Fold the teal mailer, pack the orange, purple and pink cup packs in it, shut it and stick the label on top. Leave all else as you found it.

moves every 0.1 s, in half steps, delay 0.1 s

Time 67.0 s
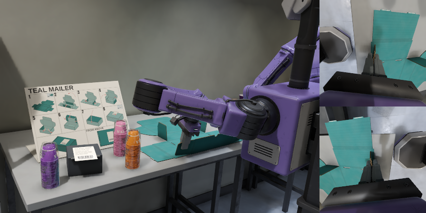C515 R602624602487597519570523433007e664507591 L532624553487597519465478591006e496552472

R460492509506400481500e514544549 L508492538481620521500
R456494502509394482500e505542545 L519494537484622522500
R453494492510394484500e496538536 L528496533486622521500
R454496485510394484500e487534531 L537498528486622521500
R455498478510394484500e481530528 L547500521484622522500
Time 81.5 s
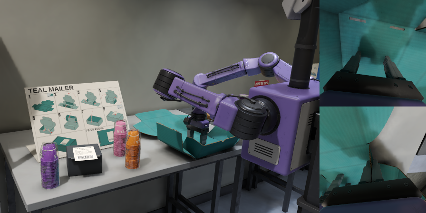C515 R563624626509599488578501563007e629540607 L549635580500600500438500578066e511550512

R522492473554500540500e566396462
R521496471552498541500
R519502472549498538500
R517504476544498534500e446410373
R517508480533498526500e425436366
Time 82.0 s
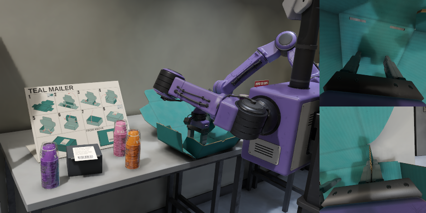C515 R567622621475591532578500562007e640515595 L550635580500600500438500579066e511550512

R518512482524498517500e451470417
R517514485521498514500e501500502
R515516486523498518500
R512516485523498519500
R505516488518500513500 L493496499
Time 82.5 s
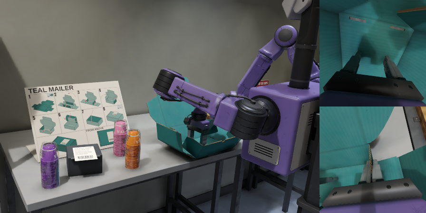C515 R570622617459576551578500563007e635508584 L550635580500600500438500578067e511550512

R500516496507500505500 L488470495501500502508
L481430489503502501500
R498514501 L477398482503504501511
L471390474503506501500
L464396465501506502508
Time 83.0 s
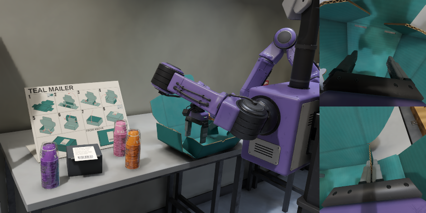C515 R571623616455570556578500563007e636511589 L547622578499600502439498579086e509544507

L450418447501506502500
L439444433501506502500
L434476433501506502500
L438502444501506502500
L458522465
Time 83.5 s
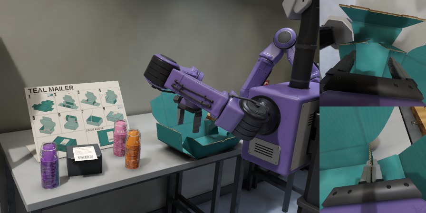C515 R571623616455570556578500563007e636511589 L535608564498600504443496582094e504536489

L477530485
L492526497
hold
hold
hold
L498506501
